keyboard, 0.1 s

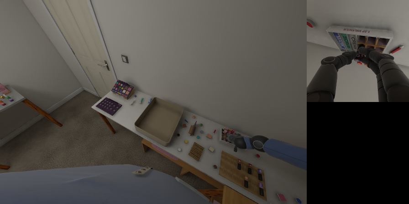R 692 880 335, 49 77 41, -81 24 53, 8, tips 0 -15 177, 15 11 176, -15 19 178. Base. Camera 968, 0 76 65, 100 1 0

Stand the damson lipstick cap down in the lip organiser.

> f3 x8
